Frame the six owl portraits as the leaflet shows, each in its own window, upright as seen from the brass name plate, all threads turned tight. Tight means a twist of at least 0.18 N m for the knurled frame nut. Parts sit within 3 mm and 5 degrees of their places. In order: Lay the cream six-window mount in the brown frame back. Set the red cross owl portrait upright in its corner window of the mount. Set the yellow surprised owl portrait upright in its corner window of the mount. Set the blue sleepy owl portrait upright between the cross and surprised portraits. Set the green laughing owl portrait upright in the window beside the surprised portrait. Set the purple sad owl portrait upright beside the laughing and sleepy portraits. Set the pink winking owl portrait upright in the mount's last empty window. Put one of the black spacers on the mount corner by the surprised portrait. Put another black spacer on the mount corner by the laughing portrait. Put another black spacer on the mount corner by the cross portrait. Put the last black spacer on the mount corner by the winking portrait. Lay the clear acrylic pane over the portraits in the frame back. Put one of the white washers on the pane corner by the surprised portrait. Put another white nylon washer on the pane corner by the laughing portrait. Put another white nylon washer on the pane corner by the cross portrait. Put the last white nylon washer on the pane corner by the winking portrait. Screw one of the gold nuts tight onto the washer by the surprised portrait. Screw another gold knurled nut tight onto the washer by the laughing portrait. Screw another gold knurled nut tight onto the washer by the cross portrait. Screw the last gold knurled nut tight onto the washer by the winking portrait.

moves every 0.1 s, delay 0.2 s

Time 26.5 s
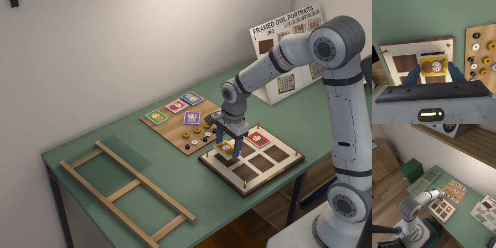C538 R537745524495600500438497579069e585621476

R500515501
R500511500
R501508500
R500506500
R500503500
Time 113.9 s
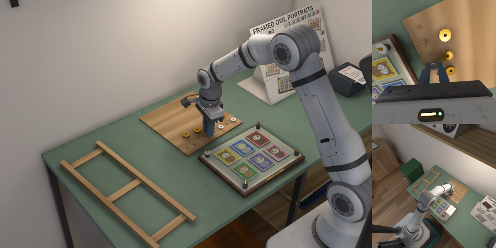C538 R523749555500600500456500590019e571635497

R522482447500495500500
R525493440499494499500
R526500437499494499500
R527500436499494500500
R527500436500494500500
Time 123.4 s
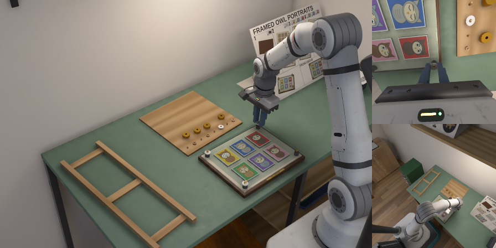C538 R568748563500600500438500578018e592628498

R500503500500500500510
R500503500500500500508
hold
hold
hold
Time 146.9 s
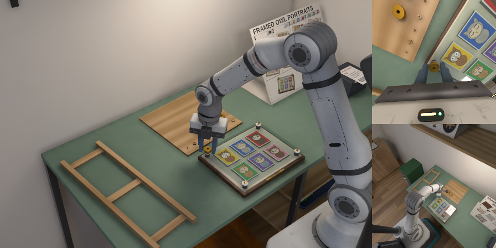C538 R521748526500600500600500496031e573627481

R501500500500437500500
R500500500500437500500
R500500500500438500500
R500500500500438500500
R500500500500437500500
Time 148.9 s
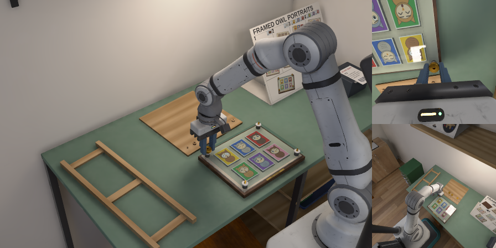C538 R521748526500600500419500442024e573627482

R500500500500560500500
R500500500500562500500
R500500500500562500500
R500500500500563500500
R500500500500563500500
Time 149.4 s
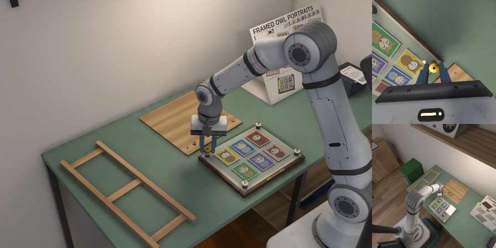C538 R521748526500600500404500527024e573627482

R500500500500563500500
R500500500500562500500
R500500500500562500500
R500500500500563500500
R500500500500563500500
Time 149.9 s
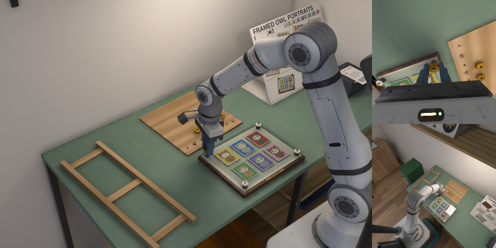C538 R521748526500600500482500598024e573627481

R500500500500563500500
R500500500500563500500
R500500500500562500500
R500500500500562500500
R500500500500563500500
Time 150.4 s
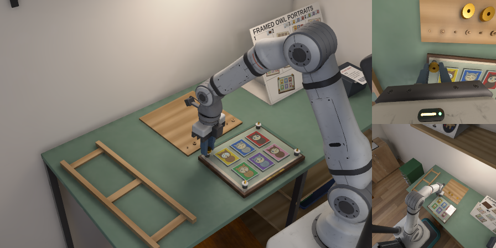C538 R521748526500600500581500559024e573627481

R500500500500563500500
R500500500500563500500
R500500500500563500500
R500500500500562500500
R500500500500562500500
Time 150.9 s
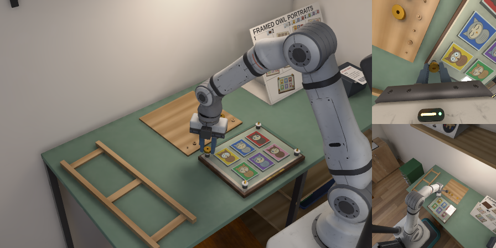C538 R521748526500600500588500453024e573627481

R500500500500563501500
R500500500500559501510
R500500500500538500507
R500500500500515500500
hold
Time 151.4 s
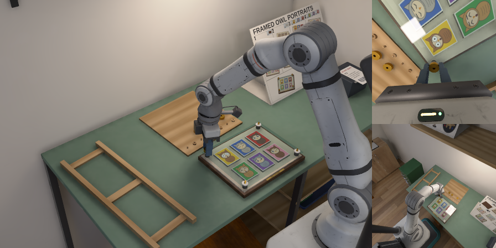C538 R521748526500600500501500400024e573627482

R500500500500496500500
R500500500500475500500
R500500500500452500500
R501500500500440500500
R501499499500438500500
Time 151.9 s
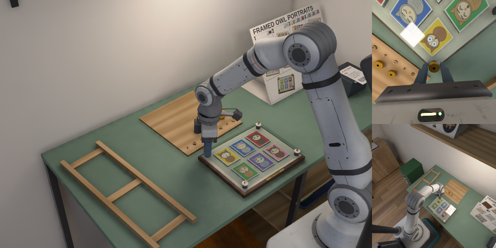C538 R521749526500600500518500402031e573627482

R500499500500437500500
R500500500500437500500
R500500500500437500500
R500500500500438500500
R500500500500438500500
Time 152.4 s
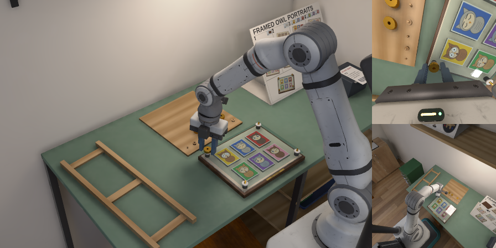C538 R521748526500600500593500463031e573627482

R500500500500437500500
R500500500500437500500
R500500500500437500500
R500500500500438500500
R500500500500438500500
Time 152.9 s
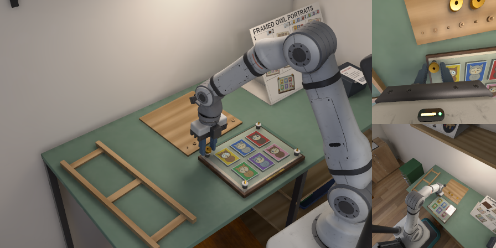C538 R521748526500600500566500575031e573627482

R500499500500437500500
R500499500500437500500
R500500500501437500500
R500500500501438500500
R500500499500438500500
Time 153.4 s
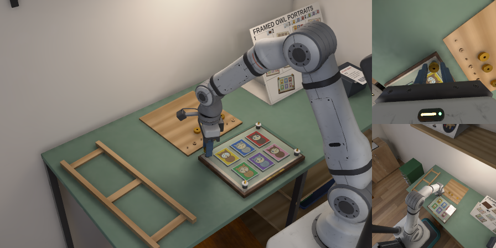C538 R521748526500600500461500592031e573627482

R500500499500437500500
R501500500500437500500
R501499500500437500500
R500499500500438500500
R500500500500442500481
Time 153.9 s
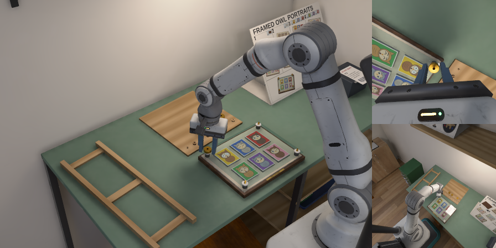C538 R521748526500600500400500504031e573627482

R500500500500462500500
hold
hold
R500500500500500500500
hold
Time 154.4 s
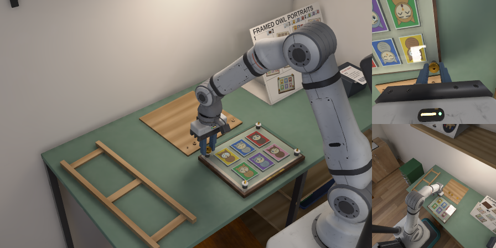C538 R521748526500600500419500441025e573627482

hold
R500500500500525500500
R500500500500550500500
R500500500500562500500
R500500500500562500500
R500500500500562500500
R500500500500563500500
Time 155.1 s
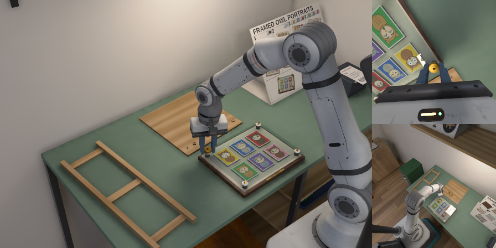C538 R521748526500600500400500493025e573627482

R500500500500563500500
R500500500500563500500
R500500500500563500500
R501500500500563500500
R501500500500562500500
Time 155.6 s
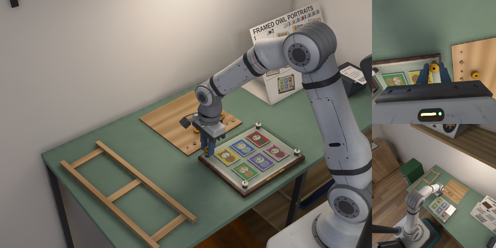C538 R521748526500600500461500592025e573627482

R501500500500562500500
R501500500500563500500
R501500500500563500500
R501500500500563500500
R500500499500562500500
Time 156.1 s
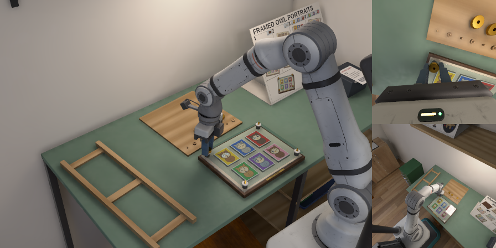C538 R521749526500600500566500575025e573627482

R500500499500562500500
R500500499500563500500
R500500499500563500500
R500500499500563500500
R500500499500563500500
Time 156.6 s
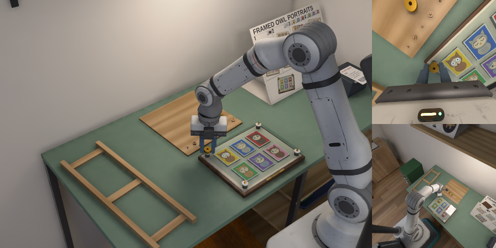C538 R521749526500600500596500473025e573627482

R500500499500563500500
R500500499500562500500
R500500500500558500510
R500500500500538500506
hold
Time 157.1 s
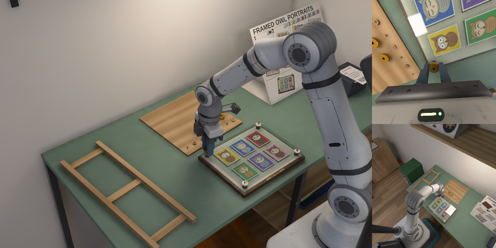C538 R521749526500600500529500404025e573627482

hold
R500499500500496500500
R500499500500475500500
R500500500500452501500
R500500500500440500500
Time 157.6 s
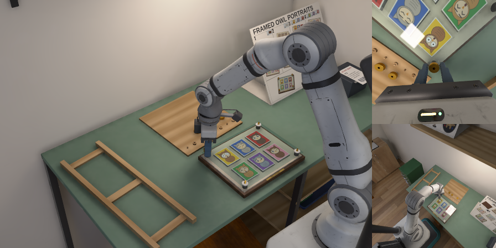C538 R521749526500600500501500400031e573627482

R500500500500438500500
R500500499500438500500
R500500500500438500500
R500499500500437500500
R500500500500437500500
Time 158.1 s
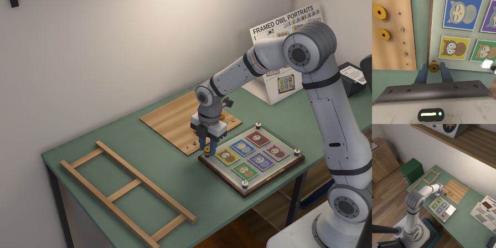C538 R521749526500600500588500452031e573627482

R500500500500437500500
R500500500500437500500
R500500500500438500500
R501500500500438500500
R501499500500437500500
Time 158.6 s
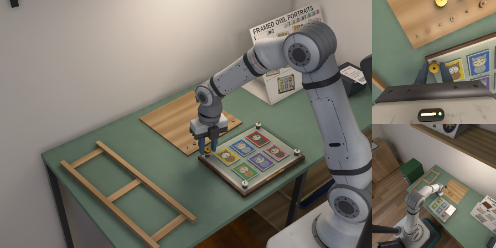C538 R521749526500600500587500550031e573627482

R500499500501437500500
R500500500501438500500
R500500500500438500500
R500500500500437500500
R500500500500437500500
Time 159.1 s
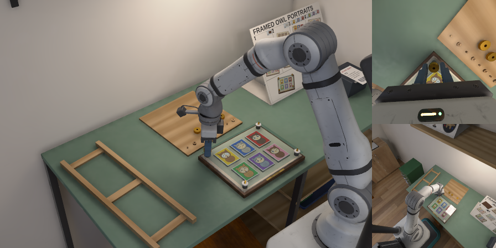C538 R521749526500600500482500598031e573627482

R500500499500437500500
R500500500500438500500
R500500500501438500500
R500499500501437500500
R500499500500437500500
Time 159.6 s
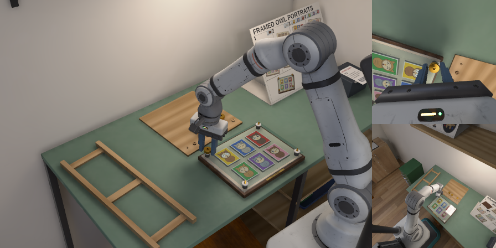C538 R521749526500600500404500527031e573627482

R500500500500441500482
R500500500500462500500
hold
hold
R500500500500504500500
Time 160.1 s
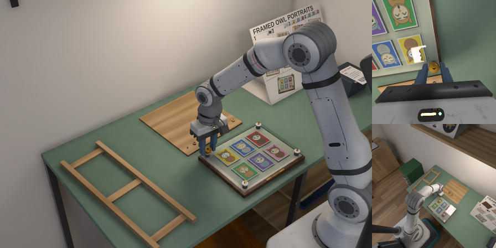C538 R521749526500600500418500443026e573627482

R500500500500525500500
R500500500500548500500
R500500500500560500500
R500500500500562500500
R500500500500563500500
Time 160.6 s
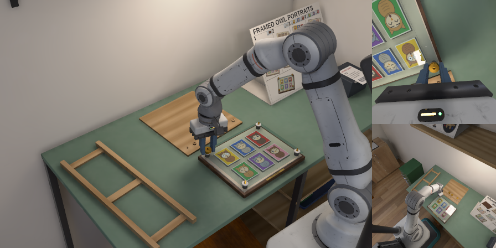C538 R521749526500600500404500472025e573627482

R500500500500563500500
R500500500500563500500
R500500500500562500500
R500500500500562500500
R500500500500563500500
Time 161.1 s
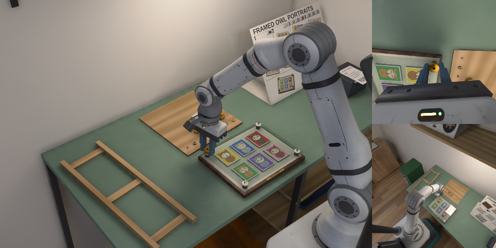C538 R521749526500600500441500581025e573627482

R500500500500563500500
R500500500500563500500
R500500500500563500500
R500500500500563500500
R500500500500562500500
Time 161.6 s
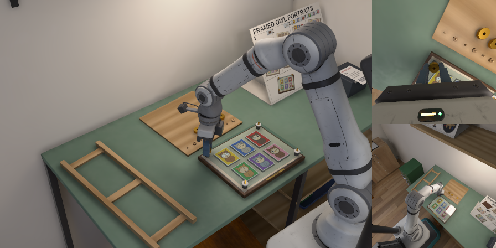C538 R521749526500600500547500588025e573627482

R500500500500562500500
R500500500500563500500
R500500500500563500500
R500500500500563500500
R500500500500563500500
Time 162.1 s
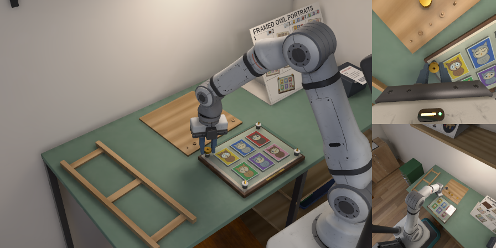C538 R521749526500600500600500496025e573627482

R500500500500563500500
R500500500500564500500
R500500500500563500500
R500500500500560500500
R500500500500540500500
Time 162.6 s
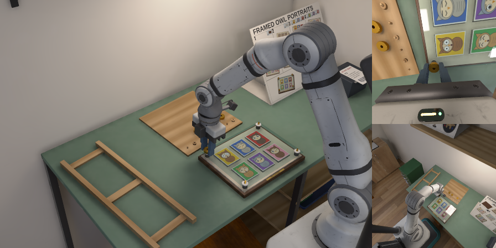C538 R521749526500600500541500409025e573627482

hold
R500499500500504500500
hold
R500499500500502500510
R500499500500501500508
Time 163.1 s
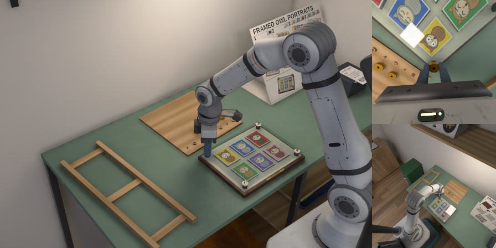C538 R521749526500600500497500400024e573627482

hold
R501500500500501500500
R500498500500500500500
R500486502500496500500
R499474506500488500500
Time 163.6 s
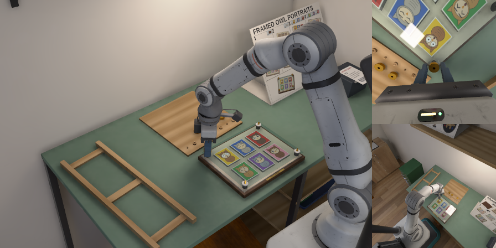C538 R521748526500600500496500400032e573627482

R497477515500472500500
R494489523500458500500
R493499527500450500500
R493500527500448500500
R494499527500448500500
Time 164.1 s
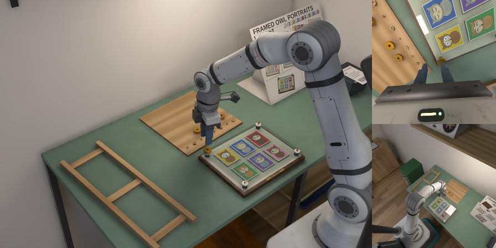C538 R519741535500600500549500413032e574627483

R494500528501448500500
R494500528501447500500
R494500527500447500500
R493499527500448500500
R494501526500449500500
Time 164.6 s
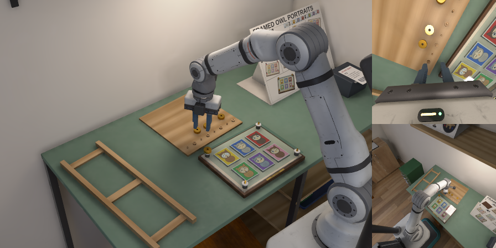C538 R516740549500600500599500488032e570633492

R494505524500453500500
R495510520500460500500
R497517513500475500500
R499520505
R500514500501498501500
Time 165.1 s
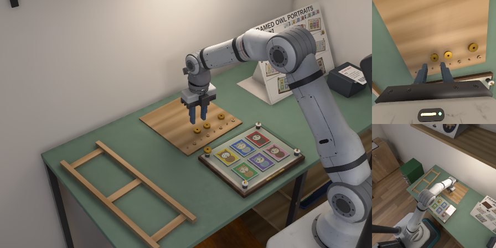C538 R514745560500600499582500558032e567640500

hold
hold
hold
R500509500
R500517500
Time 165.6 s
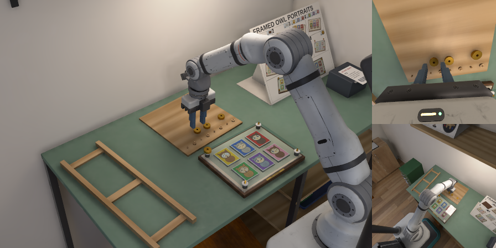C538 R514748560500600500580500559032e566641501

R500519500
R500515500
R501509499
R500504499
hold
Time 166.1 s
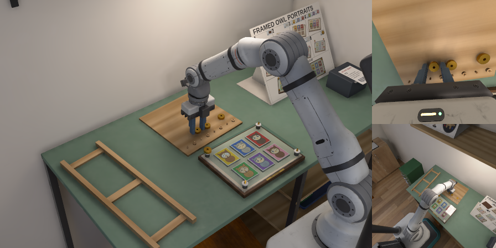C538 R514755560500600500580500559032e564644503

R500500500
R501500500500500500481
hold
hold
hold
hold
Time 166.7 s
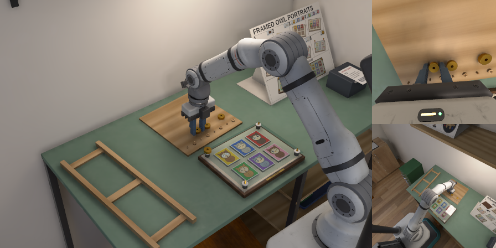C538 R514756560500600500580500559025e564644503

hold
R500484500
R501469498500498500500
R505461489500485500500
R511465478500471499500
R516477470500459499500
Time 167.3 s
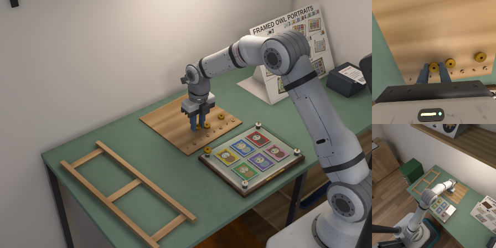C538 R514750560500600500580500560024e566641501

R519491465500453500500
R520499464500450500500
R519500463500450500500
R519499463500449499500
R520500463500449499500
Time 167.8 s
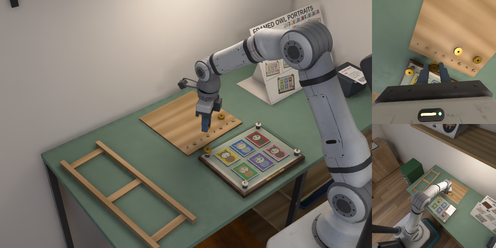C538 R523741543500600501512499599024e576628486

R520500464499449500500
R520500463499450500500
R520499463500450500500
R519499463500449500500
R519499464500449499500
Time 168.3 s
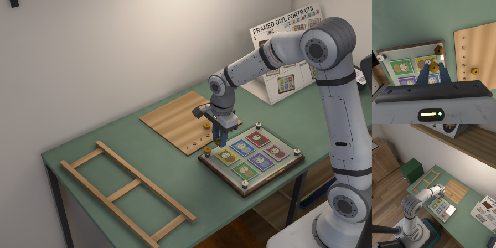C538 R532741524500600500429500571024e584621474

R519500464500449499500
R520500463500449500500
R520500463500450500500
R519499465500451500500
R517500468499455500500
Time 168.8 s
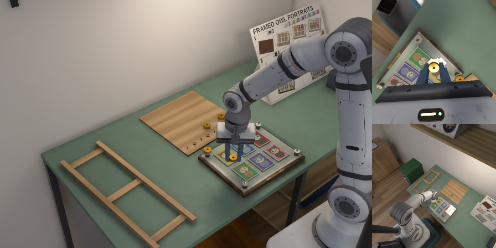C538 R542741504500600501401500487024e595616462

R513505476499467500500
R508509486499480500500
R503507494500490500500
hold
R500500500500500500500
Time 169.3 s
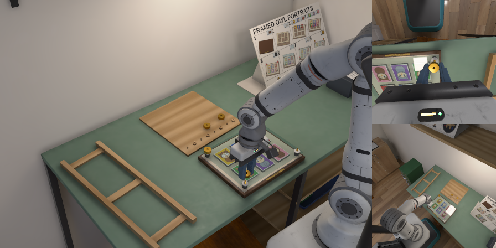C538 R549743492500600500426500433024e599615457

hold
R499501501
R499505501
R499509501
R499508501
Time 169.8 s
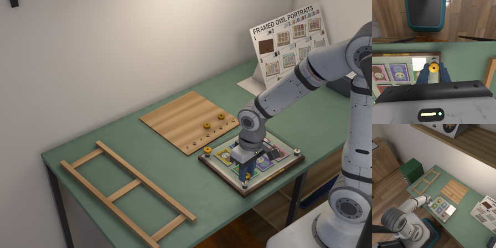C538 R549743492500600500426500432024e599615457

R500506500
R500505500
R500505500
hold
R500501501
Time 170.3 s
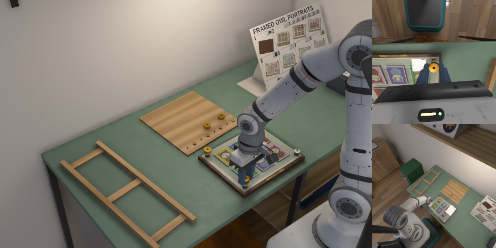C538 R548747492500600500426500432024e596615460

hold
hold
R500501501500523500500
R500501501500546500500
R501501501500557500500
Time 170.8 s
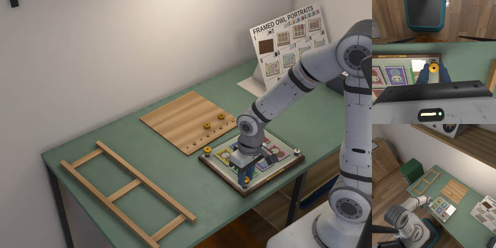C538 R548748492500600500419500441024e595616460

R501501501500558500500
R501501501500559500500
R501501501500559500500
R501501501500559500500
R501501500500559500500
